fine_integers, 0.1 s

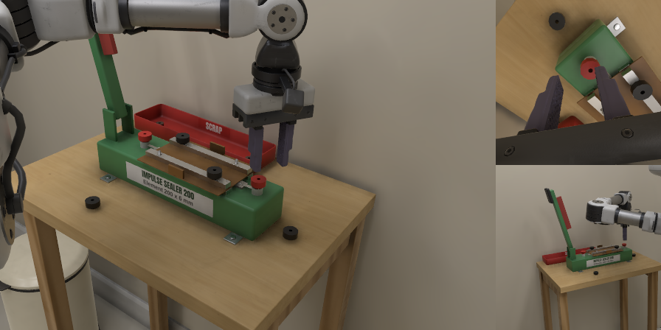R 696 -85 122, 1 0 -100, -78 62 0, 36. Base. Camera 76 -327 487, 79 36 -49, 43 -90 5
69613,-8517,12204,-13602,28245,-2,3631,0,0,0

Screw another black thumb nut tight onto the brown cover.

68645,-12199,10904,-15777,27091,6,3631,-1,-5,-2
